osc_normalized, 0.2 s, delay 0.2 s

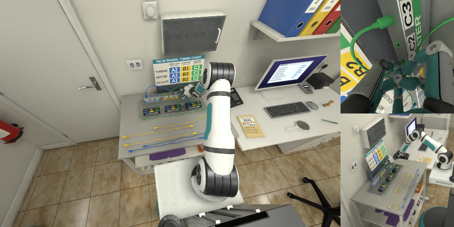R 796 -120 959, 77 13 -63, -30 93 -19, 14, tips 0 -3 144, 26 -8 108, 16 22 108, -6 14 146, 20 7 93. Base. Camera 15 172 1732, 58 -12 -81, -20 -98 0

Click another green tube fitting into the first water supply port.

[-0.001, 0.004, -0.006, 0.000, 0.000, -0.035, 0.82, 0.000, 0.000, 0.000, 0.000, 0.000, 0.000, 0.000, 0.000, 0.000, 0.000, 0.000, 0.000, 0.000, 0.000, 0.000, 0.000, 0.000, 0.000]
